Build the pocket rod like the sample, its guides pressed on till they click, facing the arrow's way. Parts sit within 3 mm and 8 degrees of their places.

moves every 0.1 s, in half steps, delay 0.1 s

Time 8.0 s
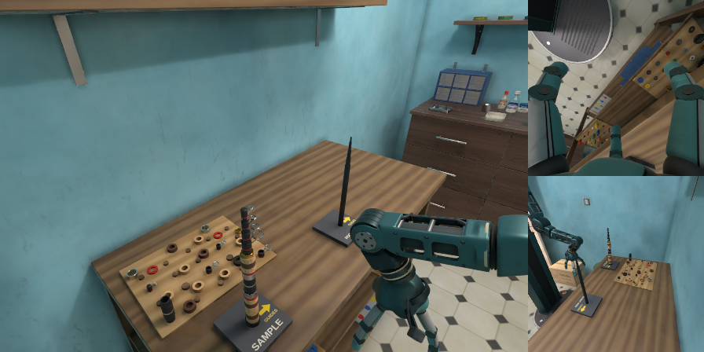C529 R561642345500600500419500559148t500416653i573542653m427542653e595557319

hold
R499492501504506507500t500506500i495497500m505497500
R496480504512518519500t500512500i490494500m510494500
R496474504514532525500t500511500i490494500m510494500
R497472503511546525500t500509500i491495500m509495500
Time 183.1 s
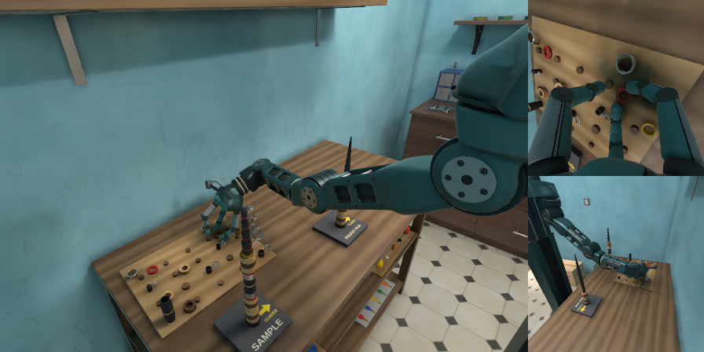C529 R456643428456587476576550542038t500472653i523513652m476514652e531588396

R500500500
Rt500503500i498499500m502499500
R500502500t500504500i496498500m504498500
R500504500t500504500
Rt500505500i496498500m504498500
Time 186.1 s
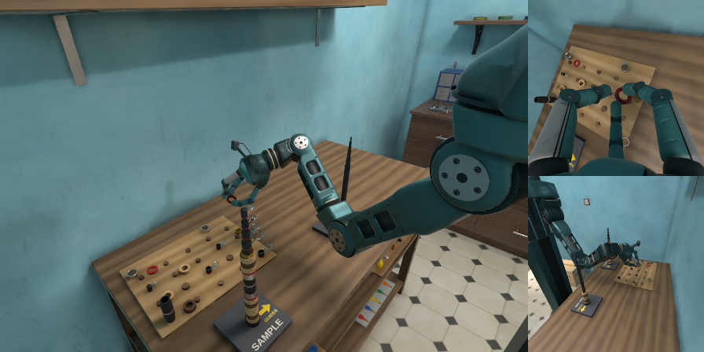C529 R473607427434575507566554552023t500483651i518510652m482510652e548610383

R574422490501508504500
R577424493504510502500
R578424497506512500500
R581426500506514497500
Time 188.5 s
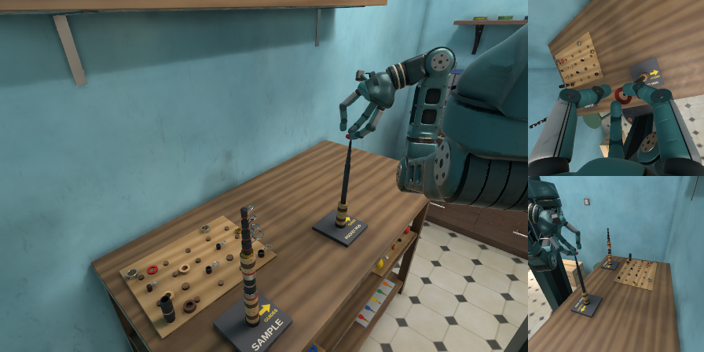C529 R555567436452588508586548486023t500483651i518510652m482510652e592586407

R500566500
R500562500
R500554500499500499500
R501542501492500500500
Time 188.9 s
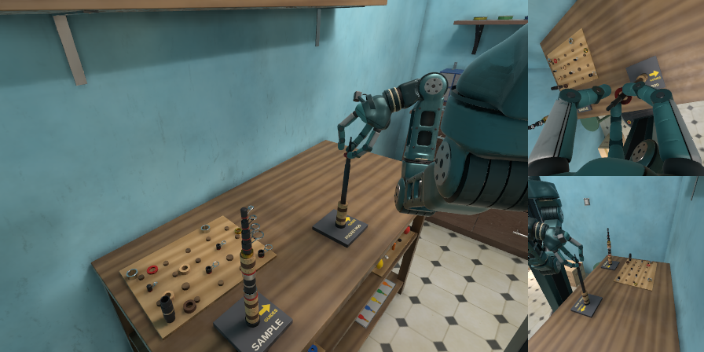C529 R555581436452587508586548486023t500483651i518510652m482510652e590597399

R500534503487500501500
R500534506486500502500
R500540503486500502500
R497546500490500501500m504498499
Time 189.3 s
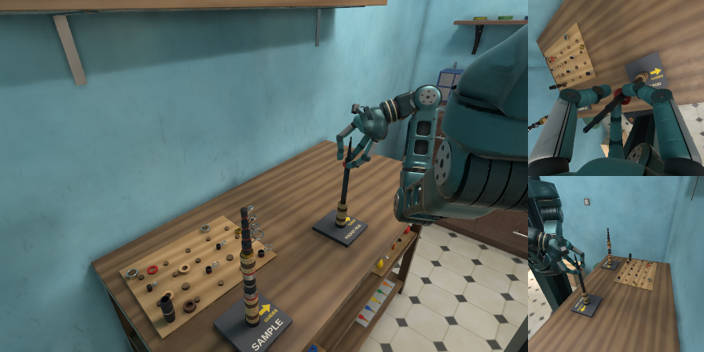C529 R556588437452588502586548482023t500483651i518510652m482511652e588600396

R499556501
R498568510496502498500
R499584514
R499504514500500500500i493496498
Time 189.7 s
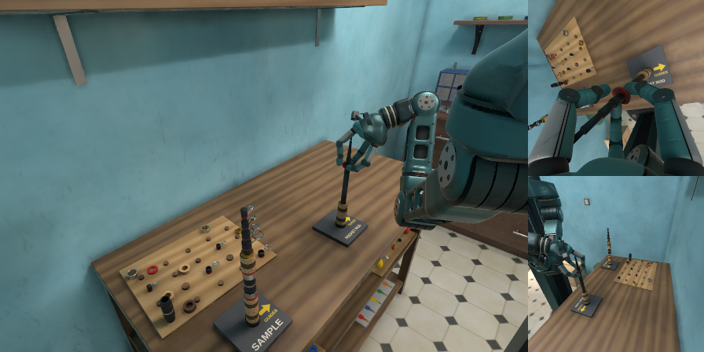C529 R555592435451587497586548479022t500481652i521512653m487507644e588602395

hold
hold
hold
hold
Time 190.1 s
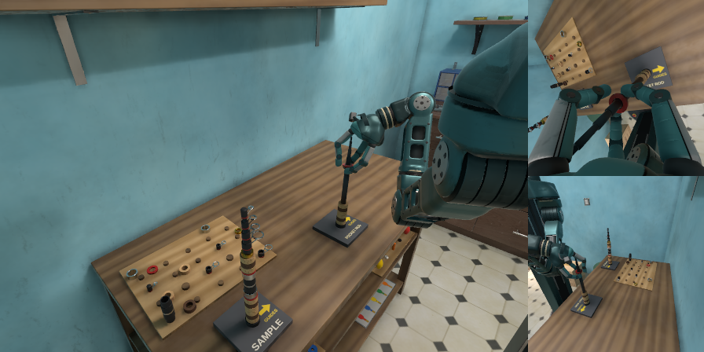C529 R555592438451587497586547479019t500483651i515508651m483510652e588602395

hold
hold
hold
hold
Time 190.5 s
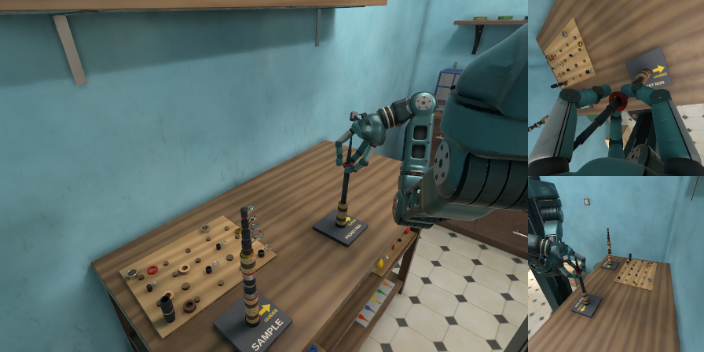C529 R555592437451587497586548479018t500483651i515509651m484509652e588602395

hold
hold
Rt500499500
R500500500t500494501i504503501m496503501
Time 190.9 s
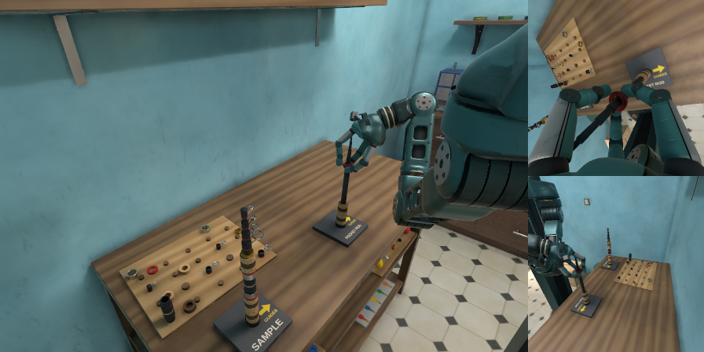C529 R555592437451587497585548479018t500483651i515509651m485509651e588602395

Rt500488501i510506501m490506501
Rt500487501i512507501m488507501
hold
hold
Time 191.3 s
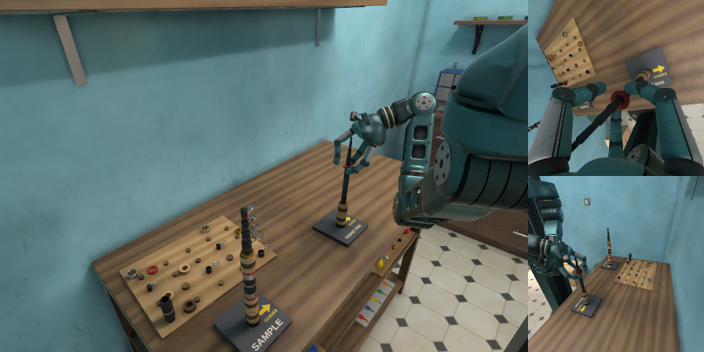C529 R555592437451587497586548479038t500472652i523513652m477513652e588602395

hold
hold
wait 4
R500498500
R499492499
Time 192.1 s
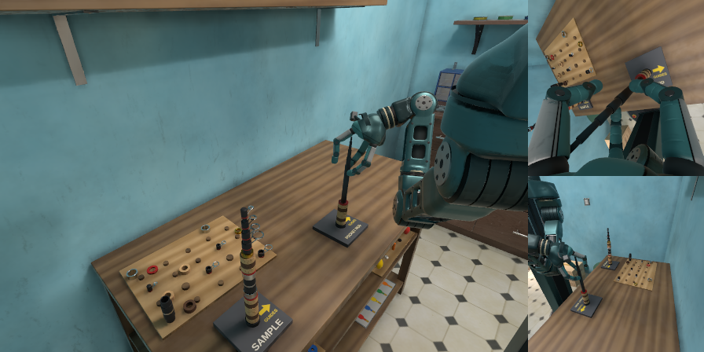C529 R555592437451587497586548479047t500468653i528516652m472516653e588602395

R497488500499500501500
R497488500
R497488500497500503500
R496488498
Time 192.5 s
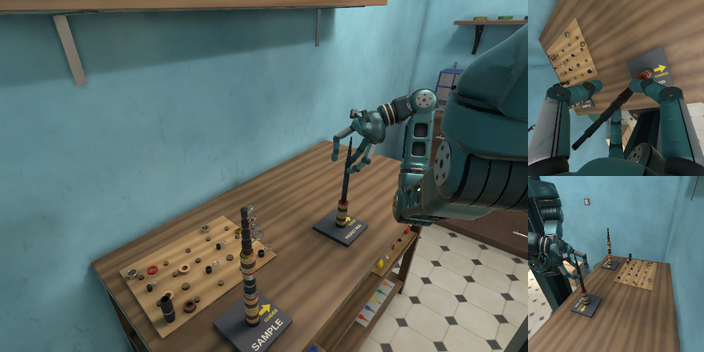C529 R555590437450587496585548479047t500468653i528516652m472516653e588601396

R499492499
R499496499
R500498500
hold
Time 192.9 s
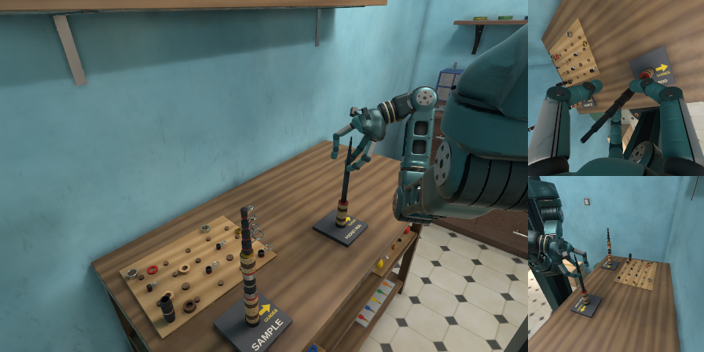C529 R554588437450586496585549479047t500468653i528516652m472516653e588600397

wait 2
Rt500495500i504502500m496502500
R500498500t500494500i505503500m495503500
hold
R500496500
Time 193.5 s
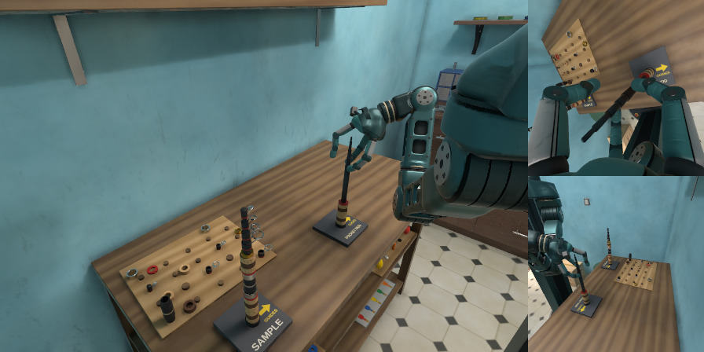C529 R554588437450586496585549479056t500463653i531518652m469518653e588599397

R500488500
R500478503
R497466506
R491458505
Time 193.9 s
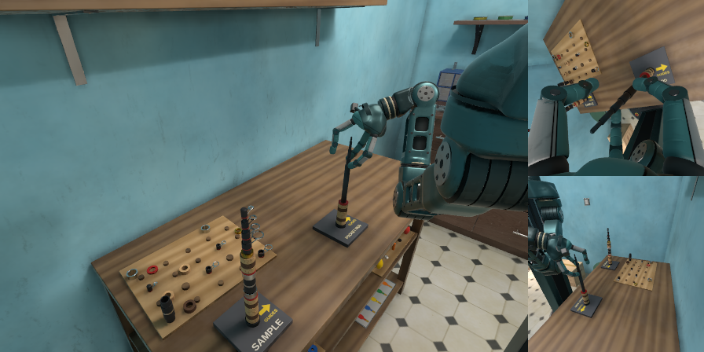C529 R554583438450586496585548479059t500462653i533519652m467519653e589596400

R477460499500498500500
R461468492499496501500
R443478484499494501500
R430486477500494500500
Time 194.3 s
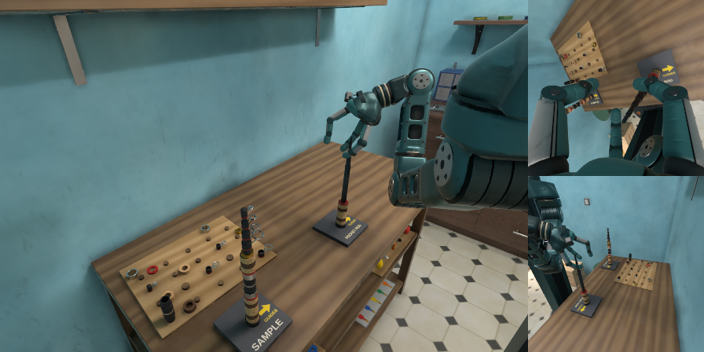C529 R548577437449586494585549480059t500462653i533519652m467519653e586593403

R417494467499490501500
R410502460499486501500
R406512455499484501500
R408518454497482503500
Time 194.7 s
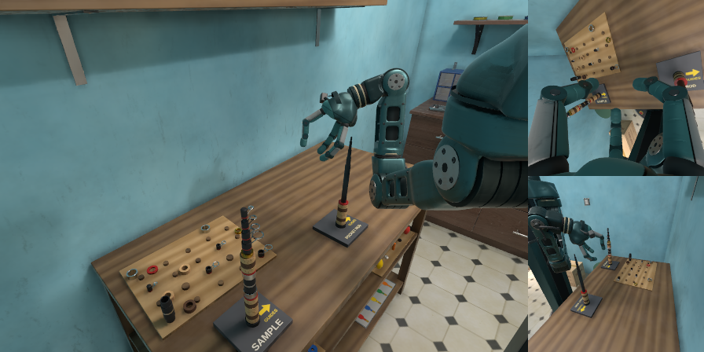C529 R527577428450586488586549488059t500462653i533519652m467519653e572595403

R411520451497482503500
R412524450499484501500
R413528449500484503500
R415532447497482503500
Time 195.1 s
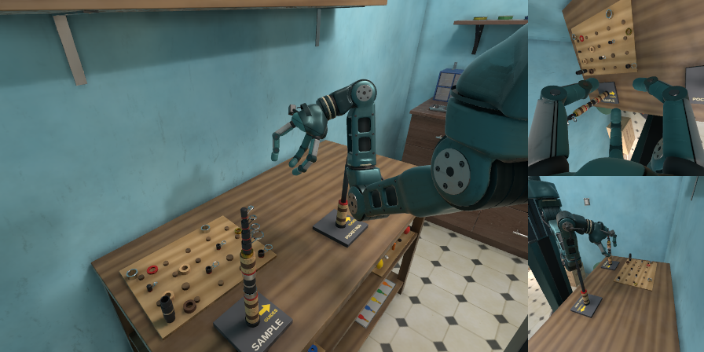C529 R510581418451585482587549497059t500462653i533519652m467519653e561598400

R418534448497482503500
R419536446499484501500
R421538445499484501500
R422538444497482503500
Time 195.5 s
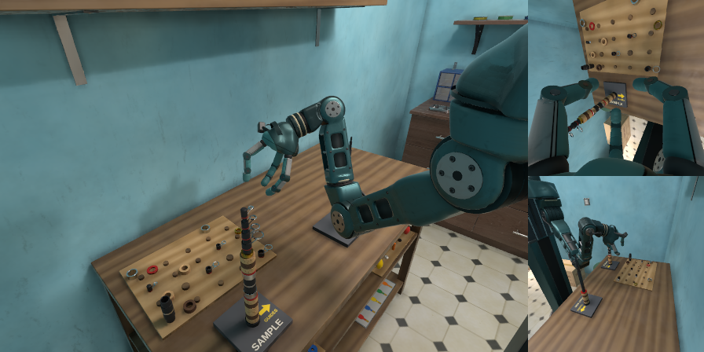C529 R490590405453584473586550509059t500462653i533519652m467519653e548605389

R425540444497482503500
R427544442499484501500
R427544442499484501500
R428546441497484503500
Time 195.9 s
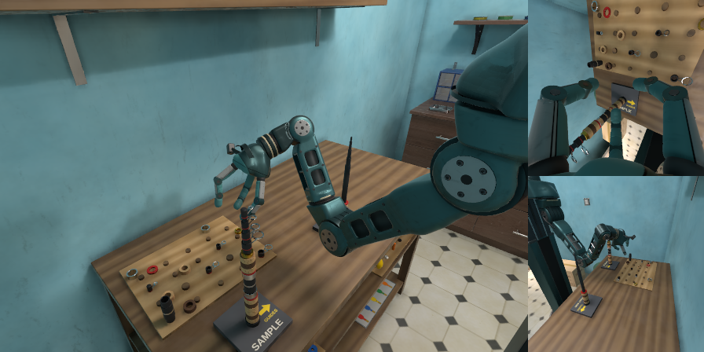C529 R476598394456583466584551518059t500462653i533519652m467519653e542608382

R430548440497484503500
R431550441497484500500
R432550440497484500500
R435550440499484501500
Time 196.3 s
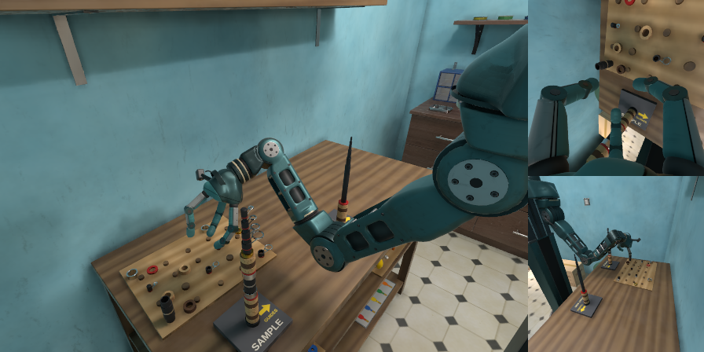C529 R458610379462582458580552529059t500462653i533519652m467519653e534610371

R439550442499486501500
R443548446499490501500
R452544452499492501500
R461538460
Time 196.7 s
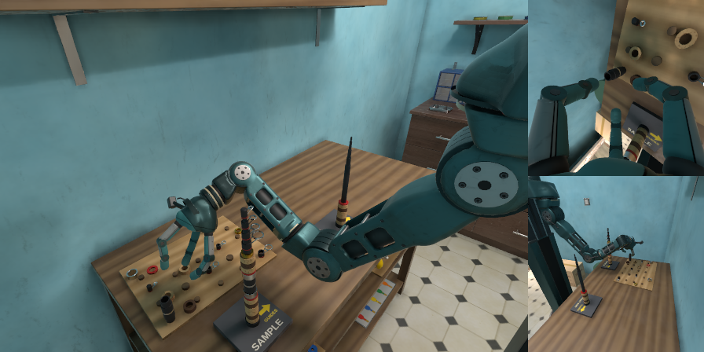C529 R446621367466582454577552535059t500462653i533519652m467519653e529610365

R469528469
R477520478
R488510489
R497504497
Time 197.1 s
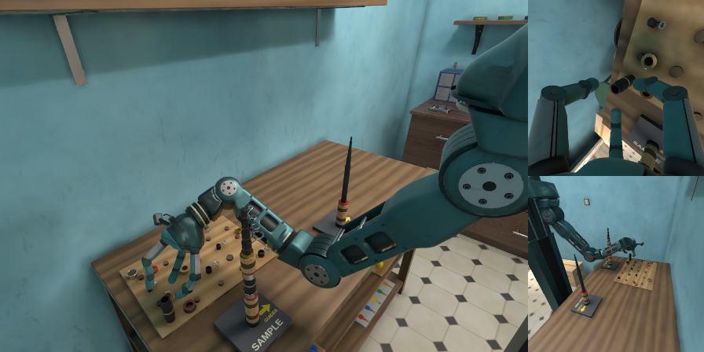C529 R441625362466582454577553536059t500462653i533519652m467519653e528610363

hold
hold
hold
R496512493500498500500t500503500i498499500m503498500
R489524485t500505500i496497500m505497500
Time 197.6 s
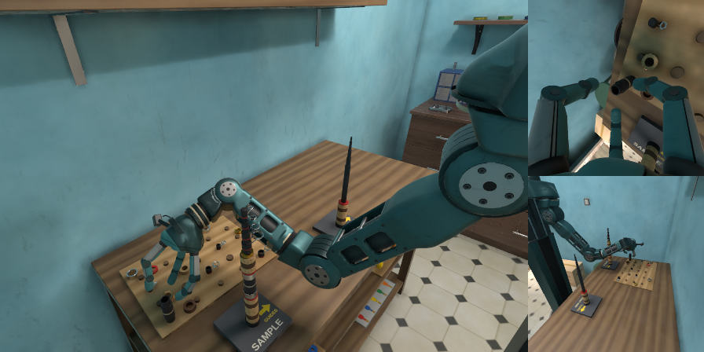C529 R441626362465582454577553536059t500462653i533519652m467519653e528610362

R487530482t500505500
R490530482t500505500i496497500m505497500
R491526484t500503499i497498499m504498499
R492518488t500510497i488493496m512493496
